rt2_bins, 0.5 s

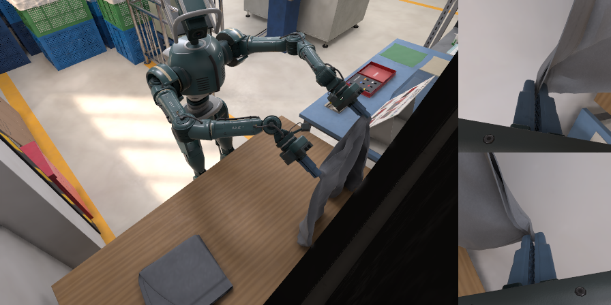R 773 -163 1246, 90 -2 -43, 43 0 90, 3. L 770 182 1256, 91 -1 -42, -42 0 -91, 3. Base. Camera 937 -690 1945, -47 44 -76, 72 69 -5

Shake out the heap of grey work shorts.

0 83 129 89 128 146 126 252 83 129 88 128 145 128 244 128 128 128
